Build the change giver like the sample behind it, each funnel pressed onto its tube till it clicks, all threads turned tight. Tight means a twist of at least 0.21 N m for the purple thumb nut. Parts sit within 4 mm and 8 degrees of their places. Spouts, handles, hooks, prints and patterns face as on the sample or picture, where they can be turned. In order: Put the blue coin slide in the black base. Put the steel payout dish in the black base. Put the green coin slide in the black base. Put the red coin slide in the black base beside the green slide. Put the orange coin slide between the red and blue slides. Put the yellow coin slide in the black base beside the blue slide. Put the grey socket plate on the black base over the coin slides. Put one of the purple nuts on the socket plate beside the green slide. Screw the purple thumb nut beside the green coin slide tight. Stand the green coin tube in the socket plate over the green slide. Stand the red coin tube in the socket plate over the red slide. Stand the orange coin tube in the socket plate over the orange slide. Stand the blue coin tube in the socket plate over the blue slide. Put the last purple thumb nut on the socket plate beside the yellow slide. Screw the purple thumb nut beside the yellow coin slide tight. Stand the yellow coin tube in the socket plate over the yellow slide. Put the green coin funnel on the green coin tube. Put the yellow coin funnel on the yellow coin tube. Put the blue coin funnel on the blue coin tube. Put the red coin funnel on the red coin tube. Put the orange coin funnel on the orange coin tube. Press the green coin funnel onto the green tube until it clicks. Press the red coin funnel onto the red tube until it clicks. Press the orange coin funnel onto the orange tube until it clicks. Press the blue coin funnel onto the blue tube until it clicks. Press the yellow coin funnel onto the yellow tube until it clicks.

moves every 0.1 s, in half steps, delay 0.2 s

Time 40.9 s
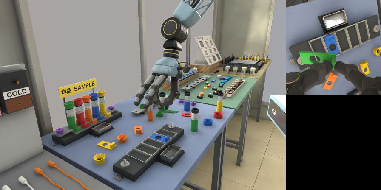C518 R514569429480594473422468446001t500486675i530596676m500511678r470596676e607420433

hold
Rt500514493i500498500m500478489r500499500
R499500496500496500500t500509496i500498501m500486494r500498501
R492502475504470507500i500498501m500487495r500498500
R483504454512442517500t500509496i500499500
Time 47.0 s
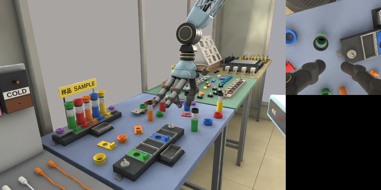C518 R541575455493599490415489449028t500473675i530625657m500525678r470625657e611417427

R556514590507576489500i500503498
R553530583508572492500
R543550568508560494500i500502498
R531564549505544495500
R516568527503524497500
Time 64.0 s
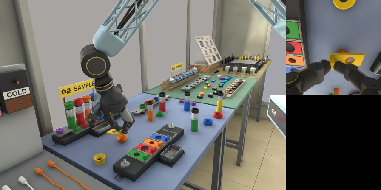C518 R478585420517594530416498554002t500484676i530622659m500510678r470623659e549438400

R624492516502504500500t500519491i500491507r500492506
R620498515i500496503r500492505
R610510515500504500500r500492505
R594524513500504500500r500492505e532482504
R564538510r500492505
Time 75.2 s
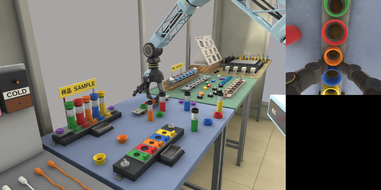C518 R512597530500600500419500559015t500477677i530624657m500516678r470625657e577454466

Rt500534483i500490508m500457473r500491508
Ri500493505r500492507
Ri500496503r500492506
Ri500498501r500492506
R500498500r500494504
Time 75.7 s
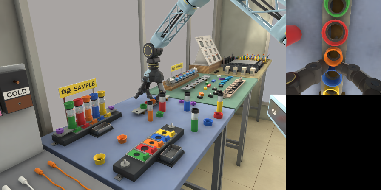C518 R512597530501600500419501559011t500479676i530609669m500513676r470616665e576454466

R500488500i500501499r500494504
R500464500r500497502
R499436496r500496502
R500412484
R500402467
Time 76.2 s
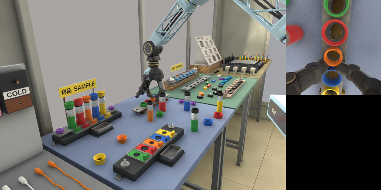C518 R512593530501600500419501559010t500478676i530604673m500512675r470607671e577453465

R498410442i500504497r500496502
R498430419r500495503e525444442
R496460400e518450443
R498480392
R497494388
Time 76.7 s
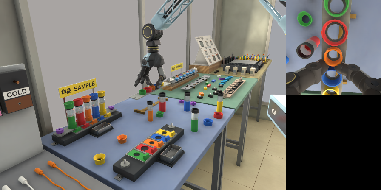C518 R512572516500600500419500559010t500478676i530602674m500512675r470601674e583439453

R497500388
R497502388
R495502387497500497500
R498502386
R497502388
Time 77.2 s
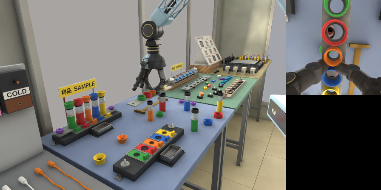C518 R510571488500600500419500559010t500478676i530602674m500512675r470599675e585429438

R497502388
R497502388
R497502388
R497502388e503486462
R495502387498500500500
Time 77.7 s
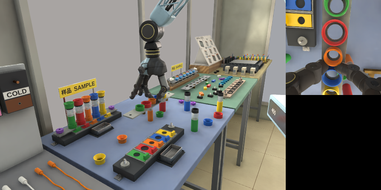C518 R509572459502600499419502559010t500478676i530602674m500512675r470599675e584423425

R497504388
R496510392
R497518398498500500500
R497536413
R499550430
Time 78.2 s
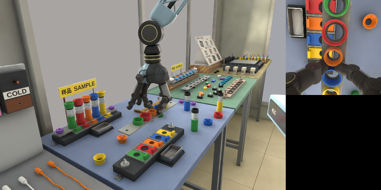C518 R507573434502600499419502559010t500478676i530602674m500512675r470599675e584420414

R499558454
R500556477
R500538492
hold
hold
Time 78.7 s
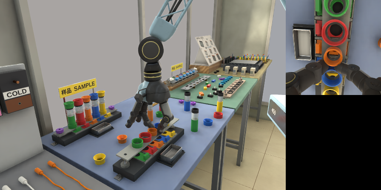C518 R507586418502600499419503559010t500478676i530602674m500512675r470599675e575423411

hold
R498502501
R498504501
R498508501
R498512501
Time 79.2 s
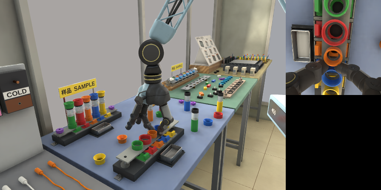C518 R506588418502600498419503559010t500478676i530602674m500512675r470599675e574424412

R500514500
R500516500
R500516500
R500514500
R500508500
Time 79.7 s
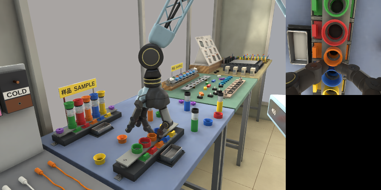C518 R506591418502600499419503559010t500478676i530602674m500512675r470599675e571426413

hold
hold
Rt500530485i500503498m500464479r500503498
R500500500t500513493i500513491m500486492r500512493
Rt500492498i500520485m500513501r500519487
Rt500484500i500519486m500523503
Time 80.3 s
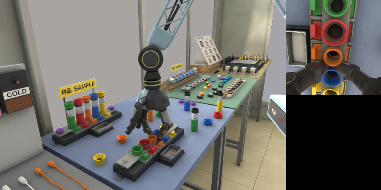C518 R506592418502600498419503559010t500478676i530602674m500512675r470600675e569427413

Rt500482500m500526503r500511491
Rt500487501i500508494m500523503r500510492
Rt500494500i500505496m500513501
R500496500t500499500i500505496m500501500
R501474502i500505496m500496500
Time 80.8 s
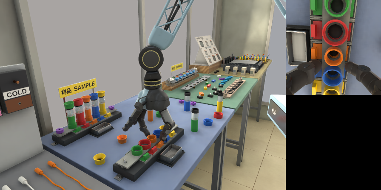C518 R506592418502600499419502559049t500463676i530616664m500536678r470620661e570426413

R505448512500496500500i500505496m500495500
R516428537500488500500i500505496
R526426568500478500500
R535442597500468500500
R542464613500462500500i500502498e555490543
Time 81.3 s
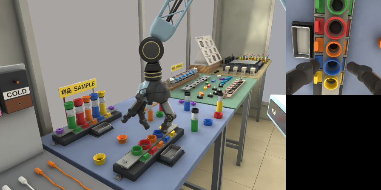C518 R507583421502600499417502556050t500462676i530622659m500536678r470625657e577422412

R544484620500460500500
R546492623500460500500
R546494623500458500500i500503497
R546494621500458500500
R546492623500458500500
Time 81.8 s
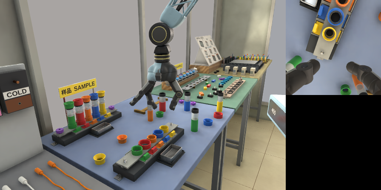C518 R518574448501600499404502527050t500462676i530623659m500535678r470625657e591419422

R546492623502460500500
R544492622502460500500
R544494620502460499500e533518558
R544494622502458499500
R546492623502458500500
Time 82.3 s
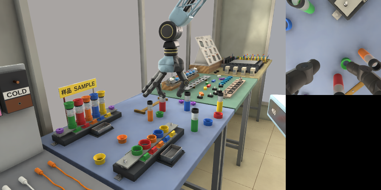C518 R530573479501600499400501491050t500462676i530622659m500535678r470625657e600422434

R544492620502460500500
R544496620502460500500
R543504618502460500500
R540516611502464500500
R534536593502470500500
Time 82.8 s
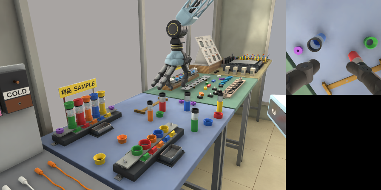C518 R543571510501600499410501456050t500462676i530622659m500535678r470625657e609428450

R527556573502476500500
R517572548502482500500
R509576529502490500500
R503570513
R501558504e493530529
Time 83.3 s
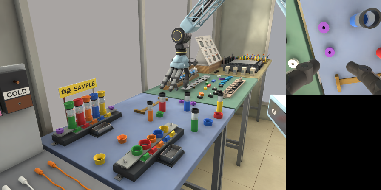C518 R551582532501600499425500434050t500462676i530622659m500535678r470625657e613439466

R502534500e498518518
R500514498
hold
hold
R502508500t500501500i500502498m500498500
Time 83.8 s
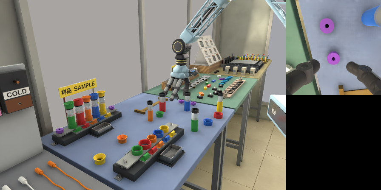C518 R552594534501600500426501433050t500462676i530622659m500535678r470625657e612446473

R502518499498498500500t500505500m500495500
R502528499
R502530500i500503497m500495500
R500526498t500505500m500495500
R499520498m500495500
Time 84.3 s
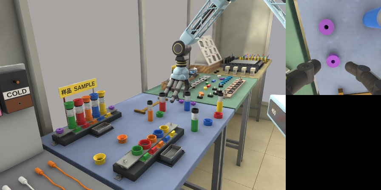C518 R552597533501600499426500432043t500465676i530621660m500532678r470625657e611447474

Rt500504500m500495500
R500504500t500504500m500495500
Rt500504500m500495500
Rt500504500m500495500
Rt500504500m500495500
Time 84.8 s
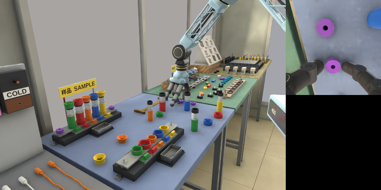C518 R552601533501600499426500432032t500470676i530621660m500526678r470625657e610449476

R500494500t500503499i500503497m500495498
R500470500t500510497i500500499m500484494r500496503
R500438500t500516494i500496503m500474488r500492506
R499402498t500518493i500494505m500473488r500492507
R498382491500498500500t500519493i500494504m500472488r500492506
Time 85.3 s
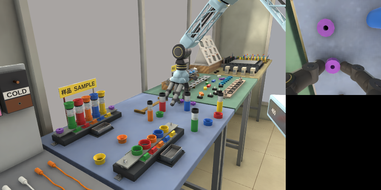C518 R552600533501600499426500432025t500473676i530620661m500522678r470624658e611448475

R490378475500492500500i500496503r500492506
R479388451500484500500i500496502r500492506
R464420421498474500500i500494503r500492505
R456452396499466498500i500496503r500492505
R449484382498462500500i500493504
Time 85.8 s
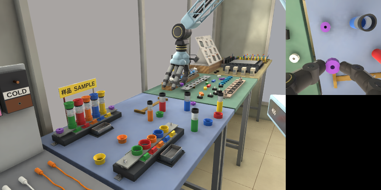C518 R550572529500600500430500428023t500474675i530611668m500521677r470612667e616434461

R446502379498460500500i500493504r500494503e488478466
R446512379498460500500i500500499r500494503e486486474
R447512382498460500500e482488475
R446512377498460500500r500495502e478490474
R448510380500460500500e475490477
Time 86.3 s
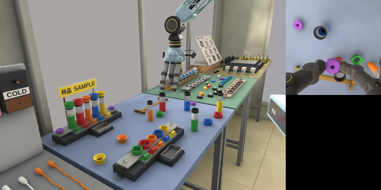C518 R537567501501600500457500410023t500474675i530597677m500521677r470601673e613427449

R448510380500460500500r500496502
R448510380498460501500
R448512380498460501500
R448512380498460500500
R446510379498460500500
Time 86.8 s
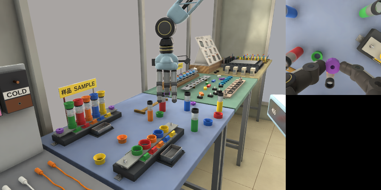C518 R523569470501600501491501400023t500474675i530601675m500521677r470596676e606424442

R446510379498460500500
R447510382498460501500
R447510382498460501500
R448512380498462501500e445520497
R446512379500460502500e439524495
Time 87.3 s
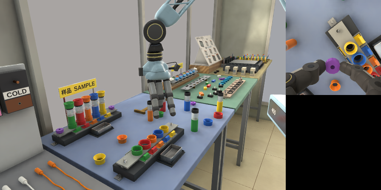C518 R508572440501600500527500404023t500474675i530601674m500521677r470595676e594426439

R447510382500460500500
R448510380498460500500
R447512382498462501500
R450516387498462501500
R454526396498466501500
